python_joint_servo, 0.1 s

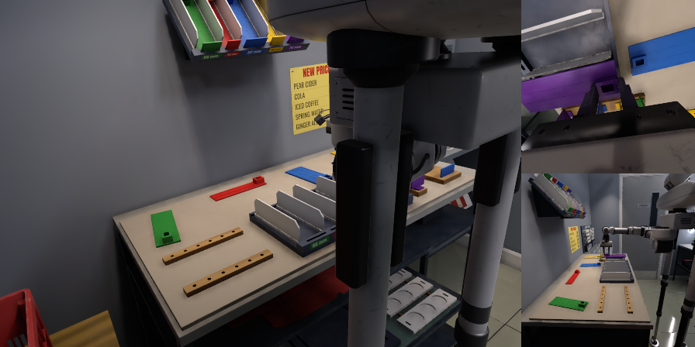R joints 93 98 -85 104 -81 93 -79, 618 -317 123, 0 0 -100, 100 1 0, 34. Torso joints 639. Base. Camera -126 440 484, 80 -48 -36, -54 -84 -9
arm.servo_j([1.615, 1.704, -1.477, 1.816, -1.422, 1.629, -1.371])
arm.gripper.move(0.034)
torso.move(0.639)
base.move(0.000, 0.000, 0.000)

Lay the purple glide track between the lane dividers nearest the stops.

arm.servo_j([1.615, 1.704, -1.478, 1.808, -1.423, 1.631, -1.377])
arm.gripper.move(0.000)
